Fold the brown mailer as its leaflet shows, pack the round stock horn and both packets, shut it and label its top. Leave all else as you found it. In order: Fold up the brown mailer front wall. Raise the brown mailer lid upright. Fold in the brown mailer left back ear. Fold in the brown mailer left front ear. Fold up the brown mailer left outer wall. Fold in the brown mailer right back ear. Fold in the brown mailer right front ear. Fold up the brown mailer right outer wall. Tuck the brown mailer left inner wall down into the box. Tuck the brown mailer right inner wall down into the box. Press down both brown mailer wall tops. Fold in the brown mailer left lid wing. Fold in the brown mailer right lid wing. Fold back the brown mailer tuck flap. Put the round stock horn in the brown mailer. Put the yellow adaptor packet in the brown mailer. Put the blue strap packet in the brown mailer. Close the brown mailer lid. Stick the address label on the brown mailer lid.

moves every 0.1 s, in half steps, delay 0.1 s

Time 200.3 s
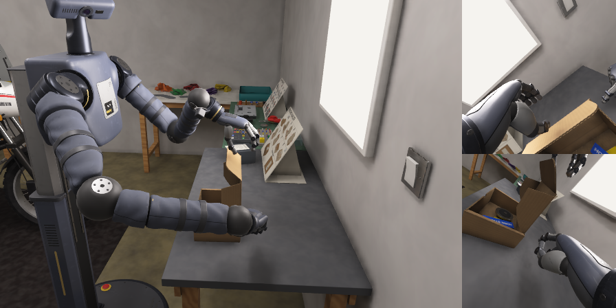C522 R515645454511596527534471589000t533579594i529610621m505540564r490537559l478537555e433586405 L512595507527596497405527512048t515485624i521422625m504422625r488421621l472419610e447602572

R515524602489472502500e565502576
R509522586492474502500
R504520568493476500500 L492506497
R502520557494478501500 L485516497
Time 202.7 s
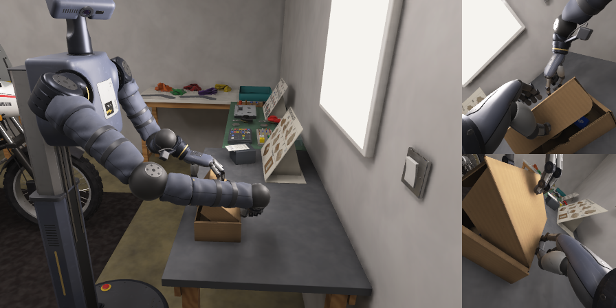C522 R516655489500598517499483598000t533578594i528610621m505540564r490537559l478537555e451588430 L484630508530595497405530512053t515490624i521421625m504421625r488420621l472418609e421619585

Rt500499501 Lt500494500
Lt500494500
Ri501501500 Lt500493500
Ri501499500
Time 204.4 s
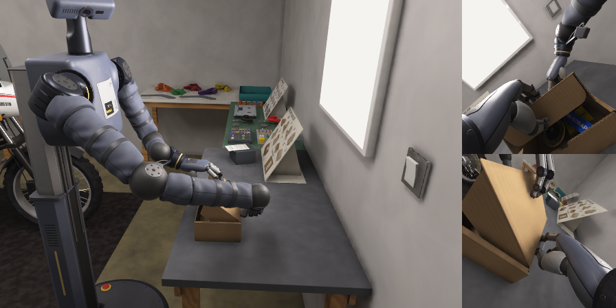C522 R516655489500598517499483598000t533578595i529610621m505540564r490537559l478537555e451588430 L484634509550586494414550511040t516479624i521425625m504423625r488427621l472425609e415621591

L492526502497500479500
L492526502497500479500
L492526502497500479500t500495500i500505499m500502500r500503500l500502500
Rt500499500 L494520501497500483500
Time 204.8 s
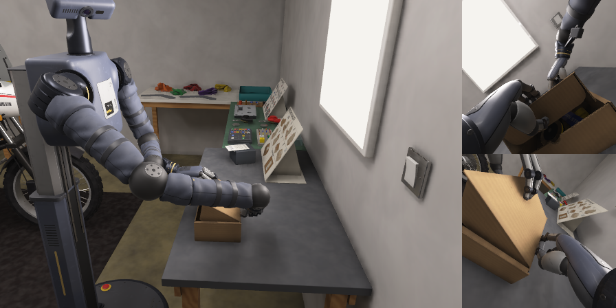C522 R516655489500598517499483598000t533579595i529610621m505540564r490537559l478537555e451588430 L482639509563577492424564510038t516478624i521426626m504425625r488429621l473427609e410622593

L499510502498500492500r500501500l500502500
Ri501501500
hold
hold
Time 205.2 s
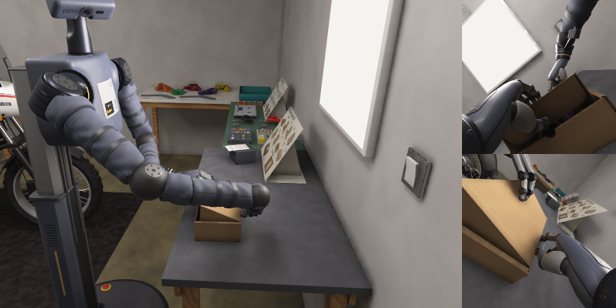C522 R516655489500598517499483598000t533578594i529610621m505540564r490537559l478537555e451588430 L481641509569572491429569510036t516478624i522427625m504426625r488429621l473429610e408622594

L498502506503500514500t500497500i500502500
Ri501500500 L492502512504500529500t500501500i500501500m500501500
L490504515505498539500t500501500i500499500m500498500r500499500l500498500e509496504
L490506510505498542500t500501500i500498500m500497500r500497500l500497500e519496496
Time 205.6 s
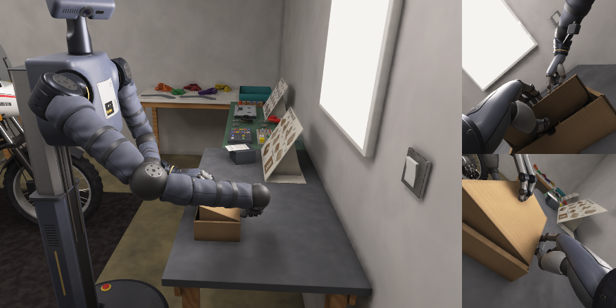C522 R516655489500598517499483598000t533578595i529611621m505540564r490537559l478537555e451588430 L480642510561579492422562511040t516480625i522425626m504426625r488429621l473429610e408622594

Ri499499500 L494506505507500546500l500497500
L496508502508500549500l500498500
L498512499506500548500t500498499
L497516498504500544500m500502499
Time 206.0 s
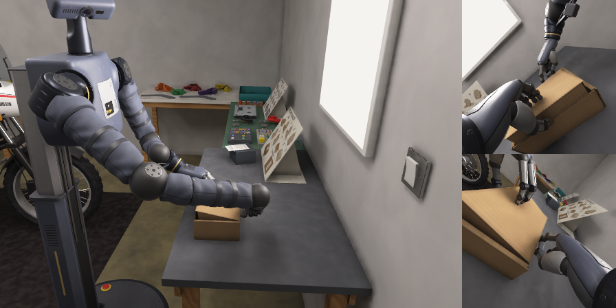C522 R516655489500598517499483598000t533578595i529610621m505540564r490537559l478537555e451588430 L478643511532595497406532513045t516482625i522422626m504421626r488426621l473426610e412621592

L497518498502500533500m500503500
L497516498501500520500m500503499
L498514499502500508500m500502500
L499512502502500504500
